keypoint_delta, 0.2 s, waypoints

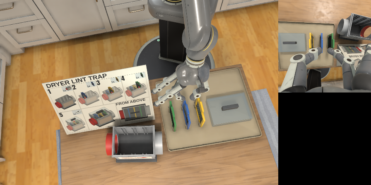R 97 911 346, -7 94 -32, -99 -11 -10, 16, tips 0 -21 175, 30 125 157, 0 19 178, -30 125 157. Camera 1139, -9 92 37, 100 10 0

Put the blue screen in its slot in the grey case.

R506526493505499500496498498t500500500i500501500m500500500r500500500
